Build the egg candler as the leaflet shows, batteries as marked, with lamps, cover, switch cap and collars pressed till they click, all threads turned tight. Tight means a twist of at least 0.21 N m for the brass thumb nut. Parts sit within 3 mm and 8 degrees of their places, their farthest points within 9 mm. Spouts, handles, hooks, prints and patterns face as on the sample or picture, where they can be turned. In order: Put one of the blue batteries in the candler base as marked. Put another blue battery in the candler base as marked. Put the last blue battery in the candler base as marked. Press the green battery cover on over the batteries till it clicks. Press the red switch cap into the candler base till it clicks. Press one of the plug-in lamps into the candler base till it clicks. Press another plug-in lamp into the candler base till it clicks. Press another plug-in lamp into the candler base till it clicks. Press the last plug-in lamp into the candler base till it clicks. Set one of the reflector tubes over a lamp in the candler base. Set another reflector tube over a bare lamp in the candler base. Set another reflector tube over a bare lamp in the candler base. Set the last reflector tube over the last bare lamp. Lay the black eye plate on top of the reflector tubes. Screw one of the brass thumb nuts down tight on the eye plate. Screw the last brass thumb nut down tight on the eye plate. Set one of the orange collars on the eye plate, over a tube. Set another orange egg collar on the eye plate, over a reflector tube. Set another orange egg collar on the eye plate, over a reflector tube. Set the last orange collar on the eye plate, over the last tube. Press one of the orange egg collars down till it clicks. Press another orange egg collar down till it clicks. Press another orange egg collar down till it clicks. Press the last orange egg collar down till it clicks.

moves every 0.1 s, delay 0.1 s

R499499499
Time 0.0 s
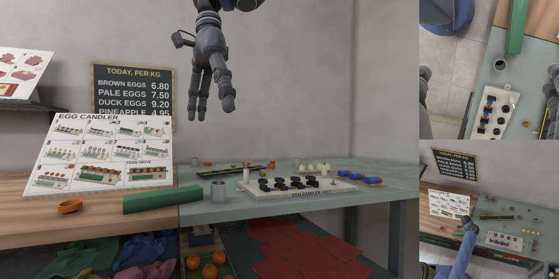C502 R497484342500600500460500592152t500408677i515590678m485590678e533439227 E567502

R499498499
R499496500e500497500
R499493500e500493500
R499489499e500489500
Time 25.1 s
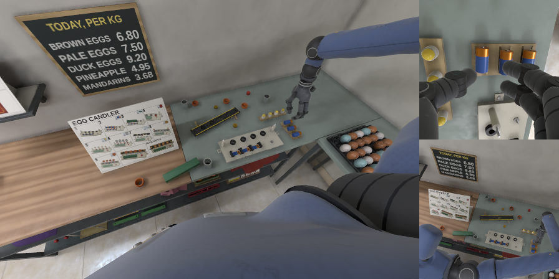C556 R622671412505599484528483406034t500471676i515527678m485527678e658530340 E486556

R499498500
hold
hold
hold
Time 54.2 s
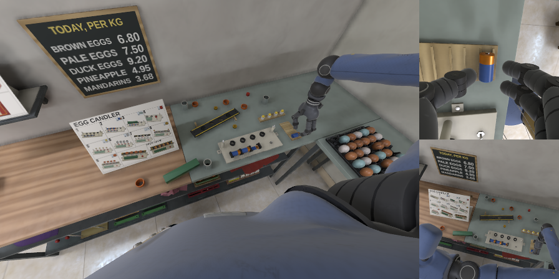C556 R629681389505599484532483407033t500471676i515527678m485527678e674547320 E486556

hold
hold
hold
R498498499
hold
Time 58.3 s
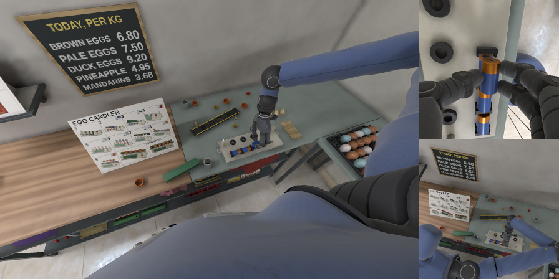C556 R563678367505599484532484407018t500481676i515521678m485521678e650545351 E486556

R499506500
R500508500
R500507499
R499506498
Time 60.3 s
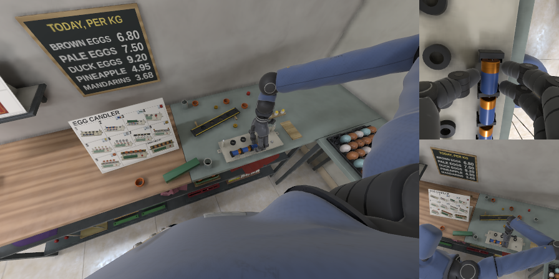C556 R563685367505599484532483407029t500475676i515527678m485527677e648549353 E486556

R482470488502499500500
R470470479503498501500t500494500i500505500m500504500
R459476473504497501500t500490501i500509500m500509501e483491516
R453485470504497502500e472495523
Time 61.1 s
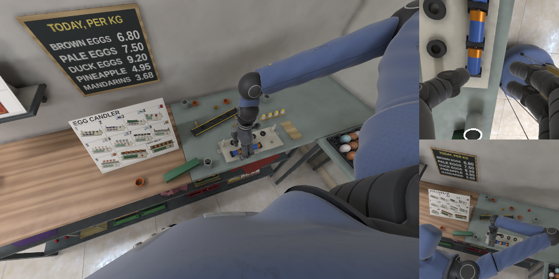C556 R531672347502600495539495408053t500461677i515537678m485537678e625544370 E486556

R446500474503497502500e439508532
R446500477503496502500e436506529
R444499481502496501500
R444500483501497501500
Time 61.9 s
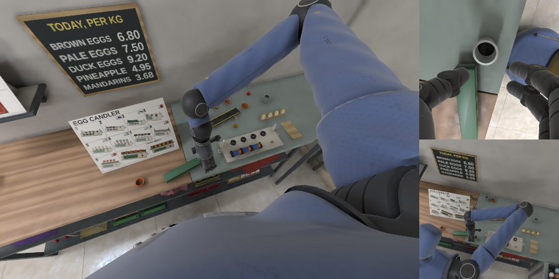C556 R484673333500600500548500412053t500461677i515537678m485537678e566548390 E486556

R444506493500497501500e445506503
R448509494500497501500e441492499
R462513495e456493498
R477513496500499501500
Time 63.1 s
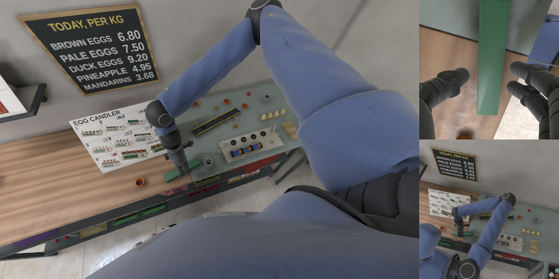C556 R461679331499600500551500414053t500461677i515537678m485537678e540549390 E486556

hold
hold
hold
R500508498
R500517498
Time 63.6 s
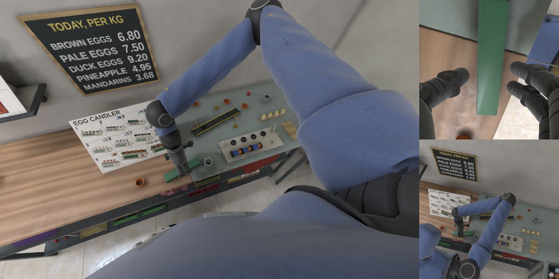C556 R461680331499600500551500414053t500461677i515537678m485537678e540550390 E486556

R500519499
R499516499t500505500i500496500m500495500
R500511498t500512500i500489500m500489500
R499506499t500509498i500493499m500492498
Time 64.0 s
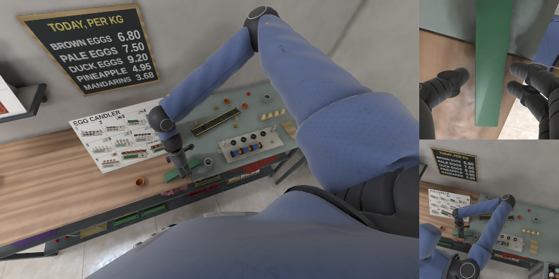C556 R462688330499600500551500414049t500464677i515535678m485535678e539556389 E486556

Rt500502500i500498500m500497500
Rt500504499i500497500m500496499
Rt500519494i500486496m500485496
Rt500532487i500476492m500475492
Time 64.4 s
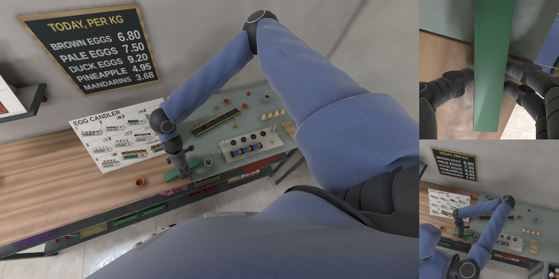C556 R461688331499600500551500414037t500470676i515529678m485529678e539556390 E486556

Rt500537483i500472489m500471489
Ri500472490m500471489
R500497498t500535484
R500489499
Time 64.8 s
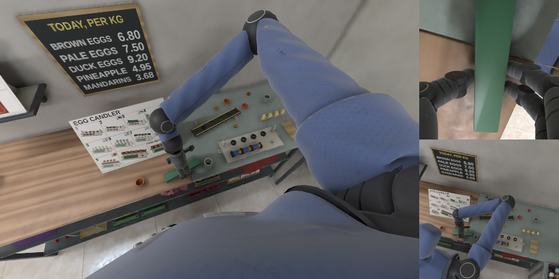C556 R462688330499600500551500414034t500472676i515529677m485529678e539556389 E486556

R501478500
R506465501e509469502
R513457503501501499500
R523456507500502499500
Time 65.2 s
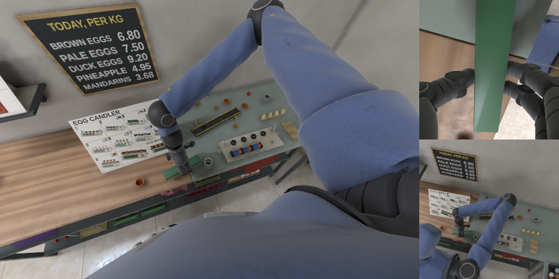C556 R465675331499600501551501414034t500472676i515529677m485529678e543544390 E486556

R533462510500502500500
R542474514500503500500
R547484515500503499500e563485497
R548493516499504499500e563492493
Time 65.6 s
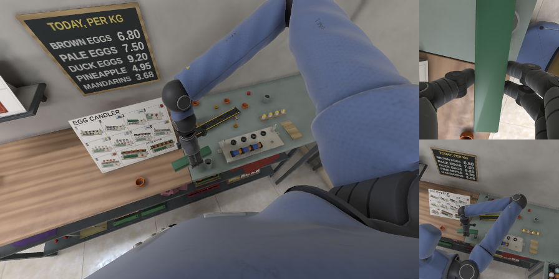C556 R481663337499600501548501412034t500472676i515529677m485529678e565535389 E486556

R549499516500504499500e566497491
R549504516500504499500e568503488
R548505515500503499500e566504485
R549507515500503499500e566507481
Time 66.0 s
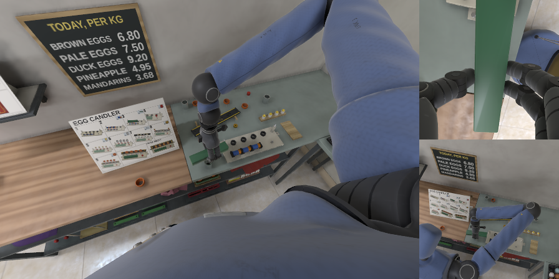C556 R502665345499600500543500410034t500472676i515529677m485529678e592535384 E486556

R550507516500503500500e567505476
R549507516500504500500
R548507516501504499500
R549508515501504499500
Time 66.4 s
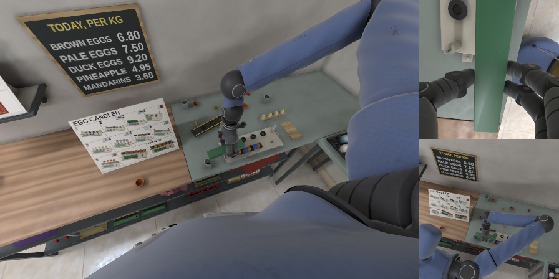C556 R523669352499600500538500408034t500472676i515529677m485529678e618537374 E486556

R548508516500503499500e560506465
R547509515500503500500e555506463
R543510514500503500500e547508465
R533510511501503499500e534507474
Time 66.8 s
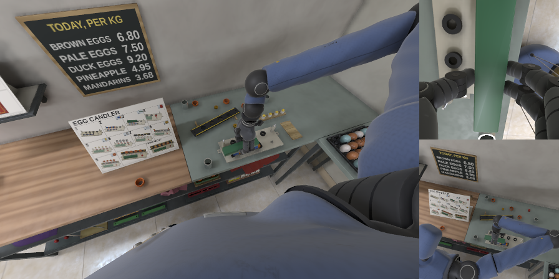C556 R543673359499600500534500406034t500472676i515529677m485529678e640540359 E486556

R521508507
R509504503
hold
R500499499
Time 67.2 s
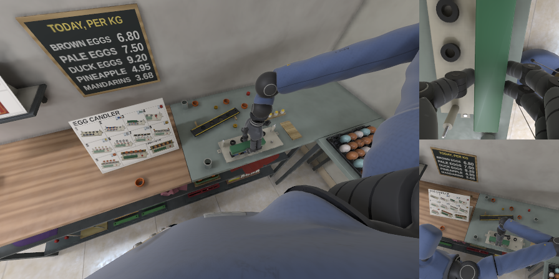C556 R549676361500600500532501405034t500472676i515529677m485529678e645542355 E486556

hold
hold
R499503499
R498507500e503513498
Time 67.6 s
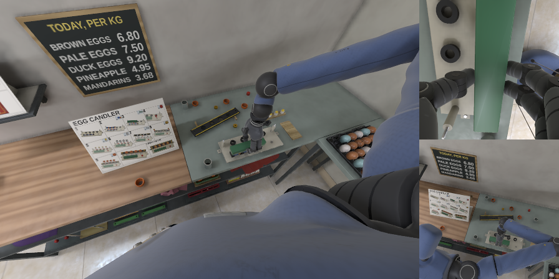C556 R549677361500600501532501405034t500472676i515529677m485529678e645542356 E486556

R498509500
R499508499e506517496
R499509498
R499510498t500534485i500471489
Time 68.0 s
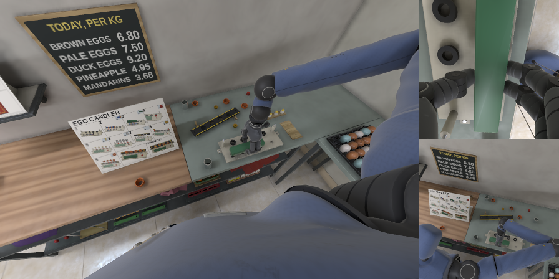C556 R549682361500600500532500405034t500472676i515529677m485529678e645549355 E486556

R499510499
R499510499
R499509499
R499509499
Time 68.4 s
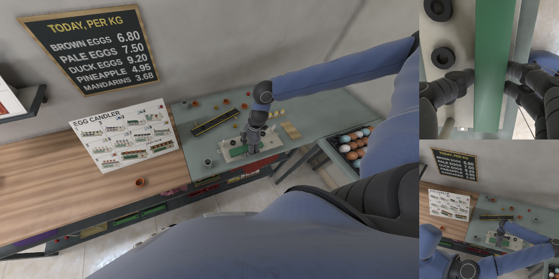C556 R549686362500600500532500405034t500472676i515529677m485529677e645551356 E486556

R499511499t500535484i500472490
R499514499
R499515499
hold
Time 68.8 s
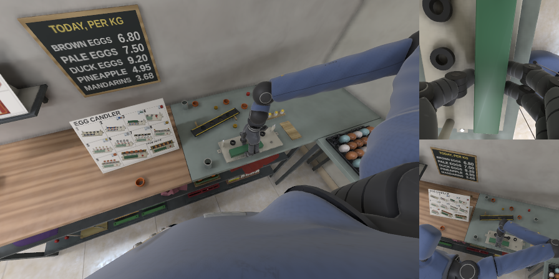C556 R549687363500600501532501405034t500473675i515529677m485529677e645552357 E486556

hold
R500504498
R500496498e505497497
R499495498
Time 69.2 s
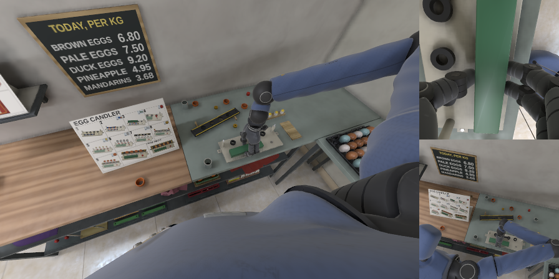C556 R549685362500600500532500405034t500473675i515530677m485529677e645551356 E486556

hold
hold
R499497499t500526489i500478493m500477493
R499499499t500509497i500493498m500492498
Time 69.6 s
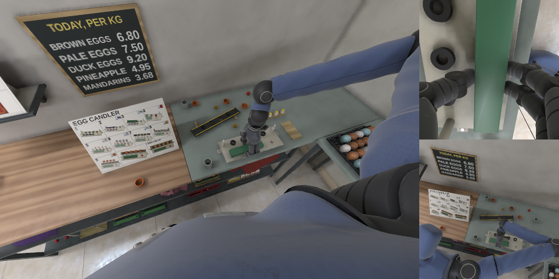C556 R549685361500600500532500405034t500472675i515529677m485529677e645550356 E486556

Rt500499500i500501500m500501500
Rt500498500i500502500m500502500
R499498499t500498500i500503500m500503500
R499496499t500497500i500504500m500504500
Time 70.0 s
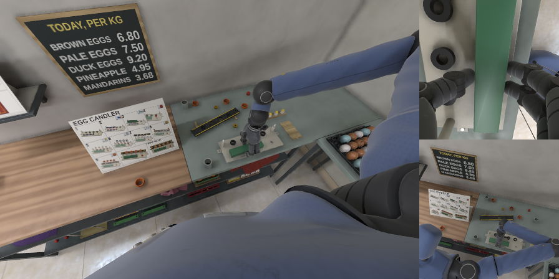C556 R549685362500600500532500405039t500470676i515532677m485532677e645551356 E486556

R500487501t500494500i500505500m500505500
R501478506t500494501i500503501m500503501
R503473522500501500500
R505475538500503500500t500503501i500497501m500497501e505483495
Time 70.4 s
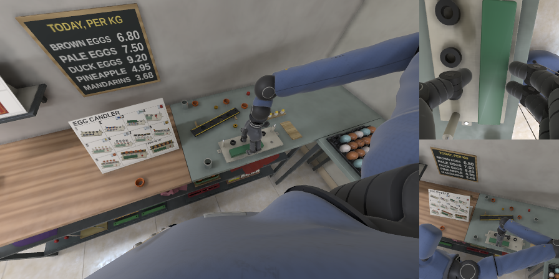C556 R550678366500600501532501405050t500464676i515536678m485536678e647547354 E486556

R507482550500504500500i500495500m500495500
R508491555500504500500t500505500i500495500m500494500
R509498554500504499500t500505500i500494500m500494500
R509500555500504499500t500501500i500499500m500499500e491498508
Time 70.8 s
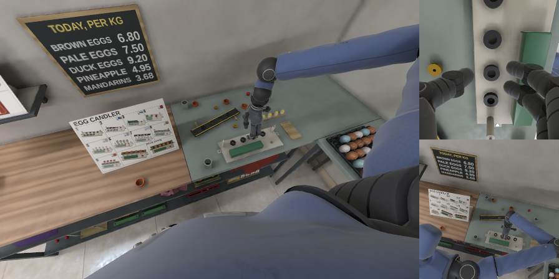C556 R553674389500600500526500404040t500469677i515531678m485530678e646544355 E486556

R508503555501504500500t500510497i500492498m500492498e489499509
R508504555501504500500t500501500i500498500m500498500e487501511
R509503555501504500500t500509498i500492498m500492498e486503512
R509503556501504500500t500497502i500501501m500501501e483503514
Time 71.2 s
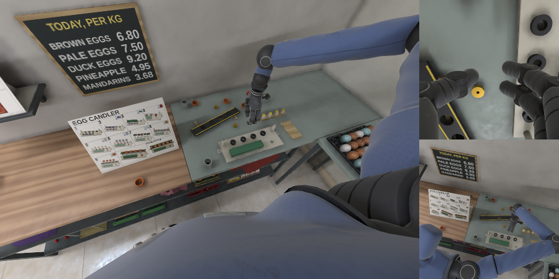C556 R557675412499600499521499402030t500474676i515526678m485526678e640543359 E486556

R509506555502504499500t500497501e481504515
R509505555502504499500
R509504555501504499500m500502500
R509504556501504500500
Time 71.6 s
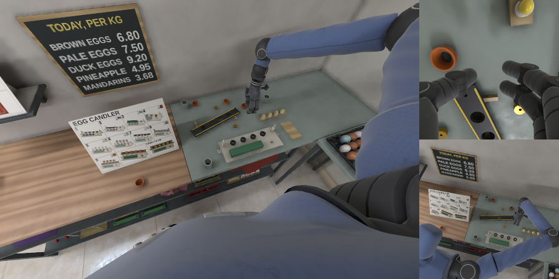C557 R562678436500600499515499401033t500471677i515527678m485527678e631544366 E486556

R508505556501504500500
R509505555502504499500e466508521
R509504555502504499500e462509522
R509504554501504499500e455513523
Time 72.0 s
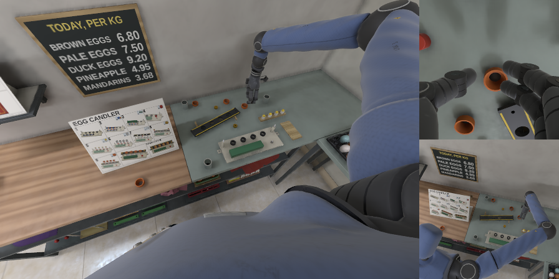C557 R566680460499600499509499400034t500471677i515527678m485527678e617547374 E486556

R508504554501504499500
R507503552502504499500
R506503540502503499500
R504502527502502499500
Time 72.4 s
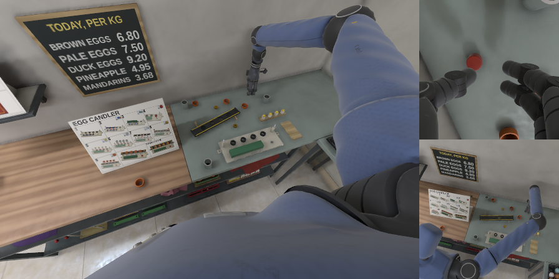C557 R569682481499600499504499400034t500471677i515527678m485527678e597553382 E486556

R502500514
R501499503
hold
hold
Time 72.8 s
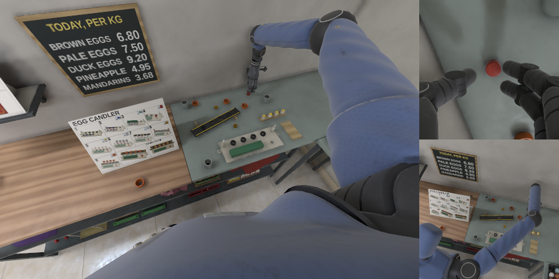C557 R570683485500600500503500400034t500471677i515527678m485527678e593555383 E486556

R498498498500500500500
hold
R499502498
R500510496
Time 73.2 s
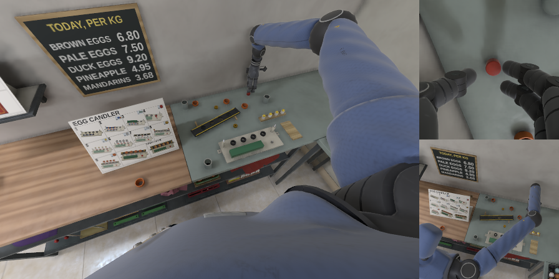C557 R570683485500600500503500400034t500471677i515527678m485527678e593555384 E486556

R500514496
R500514497
R500511498t500505500i500495500m500492500
R500506498m500490500
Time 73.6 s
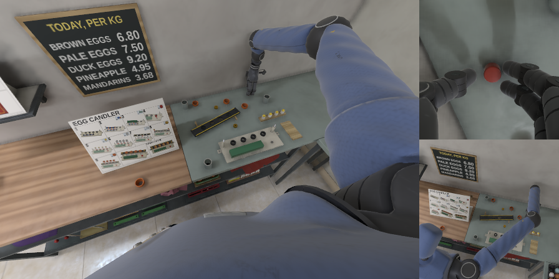C557 R570690484500600500503500400032t500472677i515527678m485526678e592559384 E486556

R500501498t500505500i500494500m500495500
Rt500505500i500494500m500495500
Rt500505500i500495500
Rt500501500i500499500m500498500
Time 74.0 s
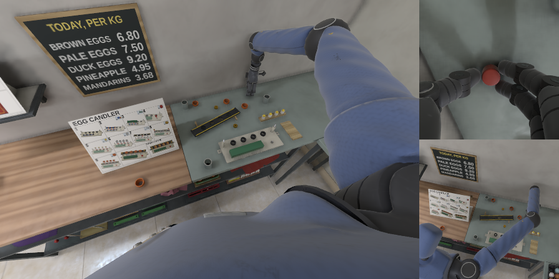C557 R570690484500600500503500400019t500478677i515520678m485519678e592560384 E486556

Rt500505498i500496498m500495498
R499498498t500510496i500492497m500491497
Rt500513495i500490496m500490496
hold
